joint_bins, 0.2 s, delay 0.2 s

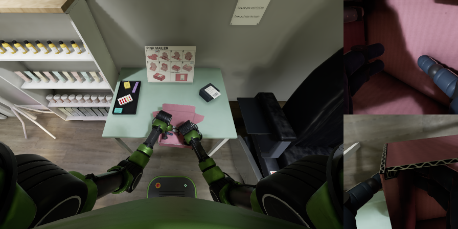R joints -23 -4 90 -30 -102 -64, 397 -133 20, 1 11 -99, 10 99 11, 25, tips 0 -21 144, 12 21 145, -12 21 145. L joints -25 7 79 -6 -88 -68, 460 -22 35, -3 -55 -83, 4 83 -55, 41, tips 0 30 146, 12 -28 146, -12 -28 147. Torso joints 747. Base. Head 0 60. Camera 96 -2 936, 50 0 -87, 0 -100 0

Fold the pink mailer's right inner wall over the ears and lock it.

135 124 133 135 135 123 15 128 129 128 128 126 128 128 126 128 128 128 128 128 128 128 135 128 128 128 128 128 128 128 128 128 128 128 128 128 128 128
